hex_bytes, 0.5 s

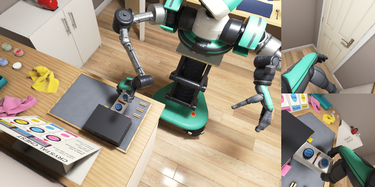R -77 896 547, 2 100 4, -86 0 51, 53, tips 15 12 124, 24 80 125, 6 80 125, -10 43 56, -22 42 51. L 408 682 313, -63 65 -42, -66 -17 73, 96, tips 15 12 123, 21 -106 124, 4 -106 125, -13 -107 122, -28 -104 102. Base. Camera 976, 0 85 53, 100 0 0

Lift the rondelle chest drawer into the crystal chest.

88383F86A81091F7529A4800800800800800800800800800800800800800800800800800800800800800000800800800800800800800800800800800800800800800800800800
